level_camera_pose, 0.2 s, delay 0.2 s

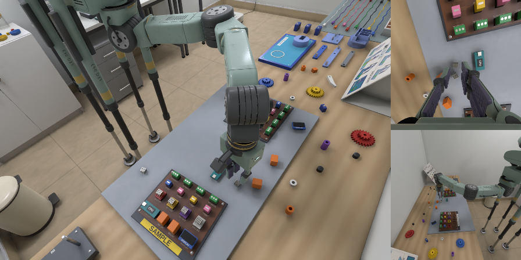R 62 501 274, 0 100 0, -66 0 76, 24. Base. Camera 570, -8 75 66, 99 10 0
R516625319500600500434500576024 B500500500

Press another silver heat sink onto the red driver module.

R516632319500600500434500575024
